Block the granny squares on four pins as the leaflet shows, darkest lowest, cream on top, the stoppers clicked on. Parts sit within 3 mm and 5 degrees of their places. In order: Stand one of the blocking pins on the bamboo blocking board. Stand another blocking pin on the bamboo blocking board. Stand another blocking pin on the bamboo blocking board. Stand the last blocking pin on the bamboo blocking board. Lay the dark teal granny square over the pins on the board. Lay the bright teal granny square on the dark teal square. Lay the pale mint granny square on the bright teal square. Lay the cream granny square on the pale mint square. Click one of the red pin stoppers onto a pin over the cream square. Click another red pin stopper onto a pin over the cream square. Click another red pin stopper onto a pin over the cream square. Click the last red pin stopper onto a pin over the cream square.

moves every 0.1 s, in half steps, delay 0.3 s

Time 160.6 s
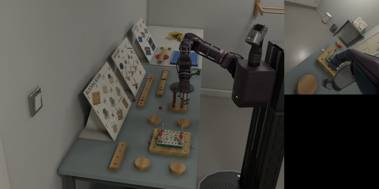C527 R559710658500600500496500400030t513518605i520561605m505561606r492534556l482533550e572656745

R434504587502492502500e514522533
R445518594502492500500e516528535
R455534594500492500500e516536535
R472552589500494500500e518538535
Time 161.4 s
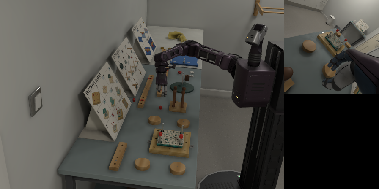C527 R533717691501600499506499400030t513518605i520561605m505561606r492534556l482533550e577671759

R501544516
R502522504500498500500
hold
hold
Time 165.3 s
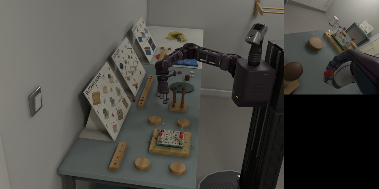C527 R537726684500600500510500401012t513526604i520551605m505551605r491534550l482534545e575674756

R531478389t500509498r500501499l500500499e474470425
R533476389r500501499e476470415
R533478391e482476415
R531476389e486476409
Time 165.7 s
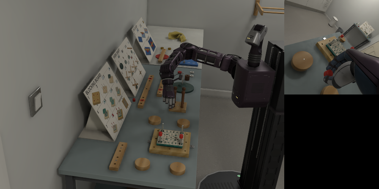C527 R542722664500600500510500401012t513526604i520551605m505551605r491535549l482535544e568669742

R531480391e492478410
R531482395
R526490413
R519500439
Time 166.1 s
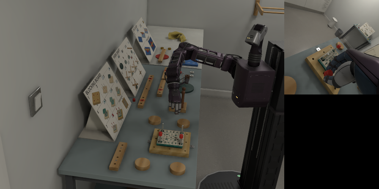C527 R548717642500600500510500401012t513526604i520551605m506551605r492536548l481535543e564664724

R512506467
hold
hold
hold
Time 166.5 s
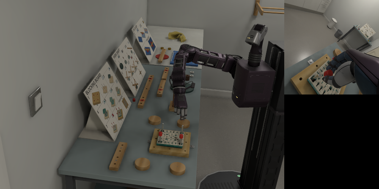C527 R554715621500600500511500401012t513526604i520551605m506551605r492536548l481535543e563662708

hold
hold
hold
R500500500
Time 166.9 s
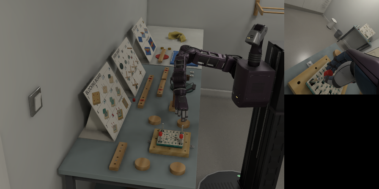C527 R555715620500600500510500401012t513526604i520551605m506551605r492536548l481535543e563662707

hold
R502500500
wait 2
R506510506
R507522512
R506530510
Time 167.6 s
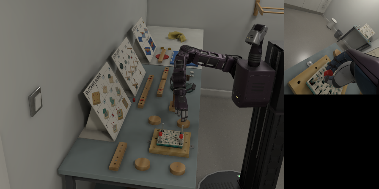C527 R554715620500600500510500401012t513526604i520551605m506551605r492536548l481535543e563662707

R504528504
R502524498
R502520498
R502516498e500500496
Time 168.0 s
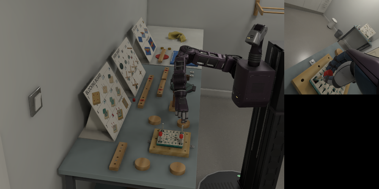C527 R555718622500600500510500401012t513526604i520551605m506551605r492536548l481535543e563664709

R502514500e500498496
Re500500498
hold
hold
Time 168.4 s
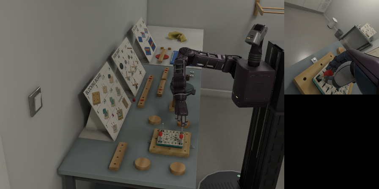C527 R555724622500600500510500401012t513526604i520551605m506551605r492536548l481535543e562666708

hold
Rt500504499i500498499m500498499
R502496498t500501500i500499500m500499500
R502488498t500498500i500502500m500502500
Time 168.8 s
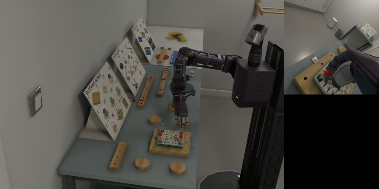C527 R555725622500600500510500401012t513526604i520551605m506551605r492536548l481535543e562666708

R502480496t500496500i500504500m500504500
R503478488t500492500i500510500m500510500r500500501l500500501
R503480476502500500500r500498503l500499503
R501488470504500502500t500496500m500505500r500499503
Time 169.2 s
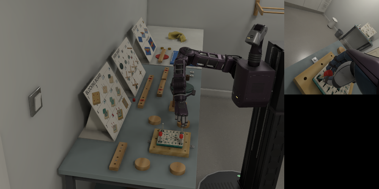C527 R555724622500600500510500401014t513525605i520551606m506552605r492536548l481535543e563665708

R502496468r500498503l501498503
R503500480r500498503l501499503
R502500492
R502498500500500500500i500499500r500500502
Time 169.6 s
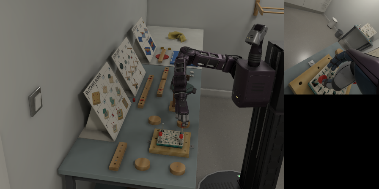C527 R555720618500600501510501401030t513518605i520561606m506561605r492535550l481534546e563664704

Rl500500502
Rr500500501
R500504498r500500501
R500512498
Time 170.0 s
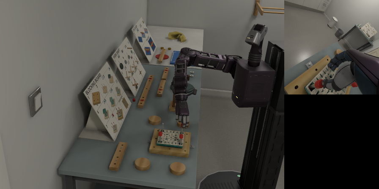C527 R555720616500600502510502401030t513518605i520561606m506561605r492533553l482533549e563664702

R500518500r500501501
R500518500
R500522500
R500524500
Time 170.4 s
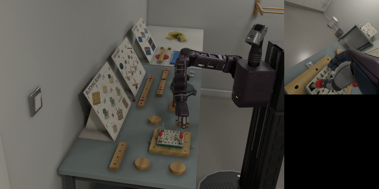C527 R555721615500600502510502401030t513518605i520560606m506561605r492533554l482533550e563665702

Rt499499500
hold
R500516500
R500504500
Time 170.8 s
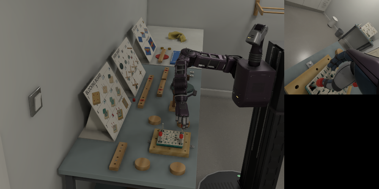C527 R555722615499600502510502401029t513519604i520560606m506561605r492534555l482533550e563666701

R500496504t500498501
R501488512t500499501
R503490524496500500500e499486528
R504500532
R503516528t500501500
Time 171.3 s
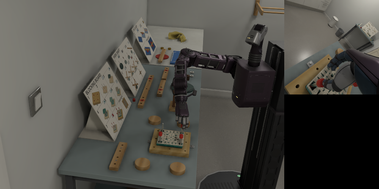C527 R555722616499600503510503401030t512518604i520560606m506561605r492534555l482533550e563665702

R501524514
R502522502
R502512498
R502504498
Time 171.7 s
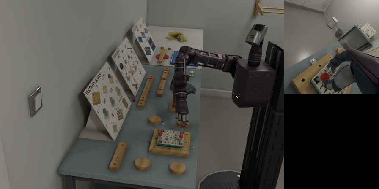C527 R555722621499600501510501401030t512517605i520560606m506561605r492534555l482533550e563664708

hold
hold
Rt500506500i500494500m500495500
hold
Rt500506500i500494500m500495500
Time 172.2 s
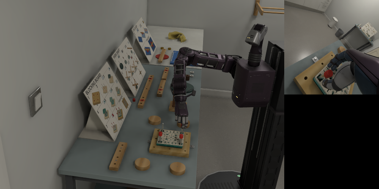C527 R555725622500600501510501401030t512518605i520560606m506561605r492534555l482533550e562666708

Rt500505500i500494500m500495500
Rt500504500i500494500m500495500
Rt500505500i500494500m500495500
Rt500501500i500498500m500494500
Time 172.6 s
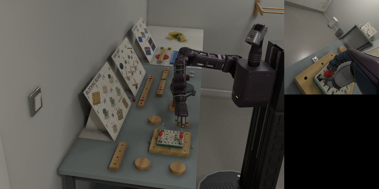C527 R555725622500600501510501401018t512524605i520554606m506555605r492534555l482533550e562666708

Rt501505499i500497499m500498499
R502498500t501509497i499496498m499498498r500500498l501500498
R502492500t501508498i499497499
R500484500r500500497
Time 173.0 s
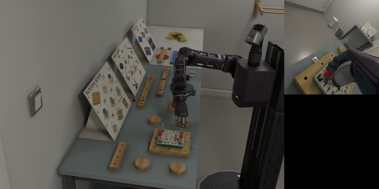C527 R555725622500600501510501401013t512525605i520550606m506551606r492534555l482533550e562666708

R498484502l500500498
R496488504r500500498
R496494502
Rt500506498i499496498r500501498l500501499
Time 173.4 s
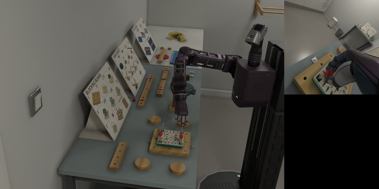C527 R555723622500600501511501401012t513526605i520550606m505552605r492534553l483533548e563665708

Rl500501499
Rl500501499
Rt501507498
hold
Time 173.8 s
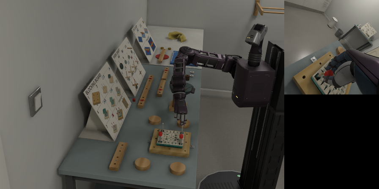C527 R554722622500600501510501401012t512526605i520550605m505552605r492534551l482533546e563665709

R502492498
R502478496
R502468490498500498500
R503468484498500496500
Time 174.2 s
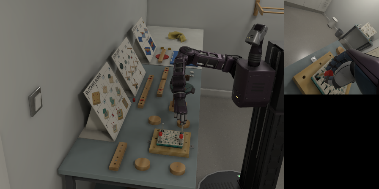C527 R554722622500600501510501401012t512526604i520550605m505552605r492535550l482534546e563665709

R501476482500500496500
R501486488
hold
hold
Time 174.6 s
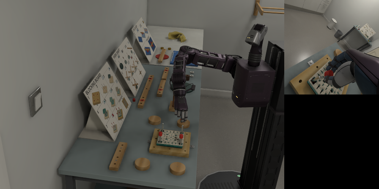C527 R554717621501600500510500401012t512526604i520550605m505552605r492535550l482534546e563664708

Rt500507498l500500499
R502502502
R506508506
R509516512
R509524512e499502512
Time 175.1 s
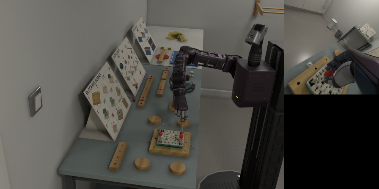C527 R554715619502600500510500401012t512526604i520550605m505552605r492535550l482534545e563663706

R508528506
R504524502
R502518500
R502514500
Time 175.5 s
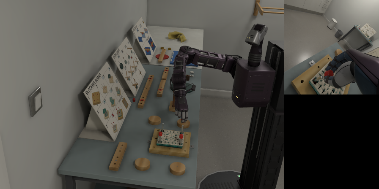C527 R555718621502600500510500401012t512526604i520550605m505552605r492535550l482534545e563664708

R502512498
R502512498
R500512498
R502508500
